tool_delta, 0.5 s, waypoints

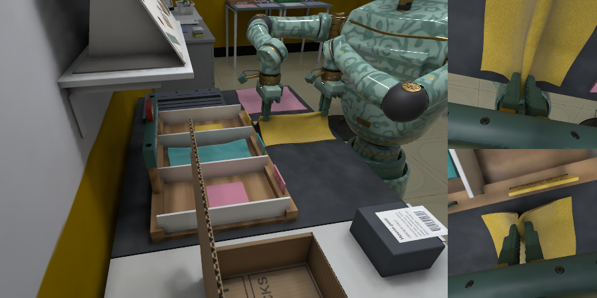R 136 449 844, -2 100 0, -18 0 98, 9. L 342 449 876, -2 100 -1, -17 0 98, 9. Base. Camera 522, -1 57 82, 100 1 0

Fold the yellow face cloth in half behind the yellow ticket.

R502498458500513500496 L503498457500508500496 B500500500
